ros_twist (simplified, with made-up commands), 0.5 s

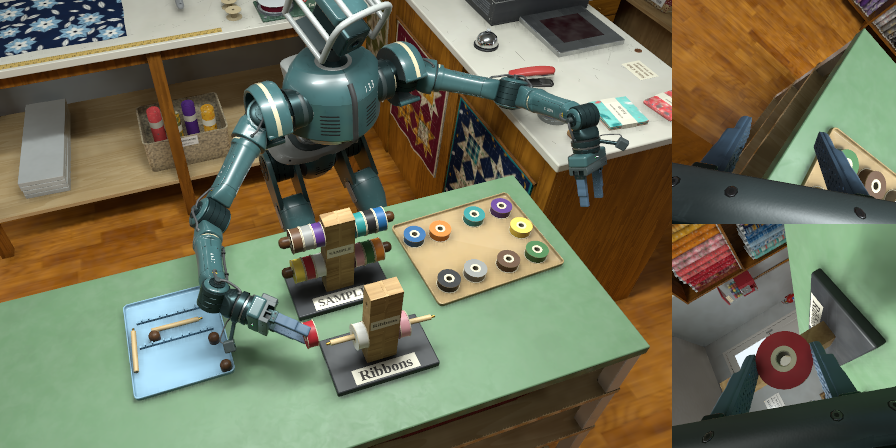R 656 -407 118, 72 66 -22, -34 6 -94, 56. L 638 424 118, 55 -6 -83, 25 -94 24, 68. Base. Camera 1324 -679 1219, -61 32 -73, 47 88 -1

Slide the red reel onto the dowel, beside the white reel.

right_twist: {linear: {x: 0.059, y: 0.025, z: -0.011}, angular: {x: -0.02, y: 0.01, z: -0.02}}
right_gripper: {position: 0.050}
left_twist: {linear: {x: 0.000, y: 0.000, z: 0.000}, angular: {x: 0.00, y: 0.00, z: 0.00}}
left_gripper: {position: 0.068}
cmd_vel: {linear: {x: 0.000, y: 0.000}, angular: {z: 0.000}}
